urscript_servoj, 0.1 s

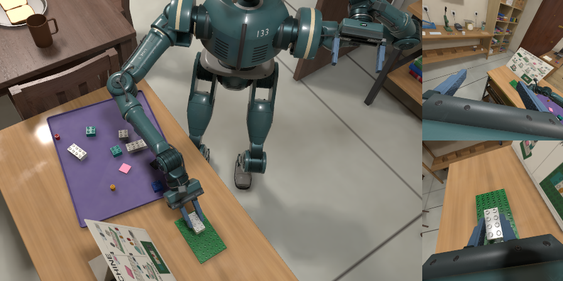R joints 72 29 -83 74 -109 37 7, 661 -73 47, 56 48 -68, 64 -77 -1, 30. L joints 38 96 30 137 -85 83 50, 327 312 466, 93 -5 -36, -4 -100 2, 110. Torso joints 334. Base. Camera 1192 -32 1264, -57 -2 -82, -12 99 6
servoj([1.2594, 0.5142, -1.4499, 1.2846, -1.8992, 0.6400, 0.1178]) # right
rq_move(185) # right
servoj([0.6678, 1.6804, 0.5182, 2.3838, -1.4887, 1.4561, 0.8643]) # left
rq_move(0) # left
set_torso([0.334])
set_base([0.000, 0.000, 0.0000])

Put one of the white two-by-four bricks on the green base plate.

servoj([1.2523, 0.5161, -1.4509, 1.2839, -1.9040, 0.6343, 0.1186]) # right
rq_move(253) # right
servoj([0.6673, 1.6813, 0.5181, 2.3836, -1.4885, 1.4550, 0.8645]) # left
set_base([0.000, 0.000, -0.0001])
